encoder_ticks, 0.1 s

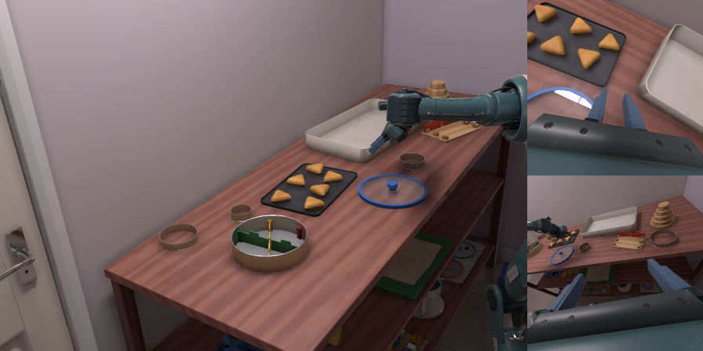R joints 51 59 -32 120 -75 59 -14, 444 -132 269, 32 83 -45, 91 -40 -9, 110. L joints 55 103 -71 127 -136 81 105, 327 560 100, 23 63 -74, 94 -35 -1, 28. Torso joints 395. Base. Camera -1384 842 864, 90 5 -44, 2 -100 -7
2628,2724,1690,3412,1191,2722,1888,110,2670,3215,1239,3489,502,2974,3240,28,395,0,0,2048

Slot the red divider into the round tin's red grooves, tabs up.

2628,2724,1689,3412,1191,2722,1888,110,2666,3191,1252,3493,483,2928,3169,28,395,0,0,2048
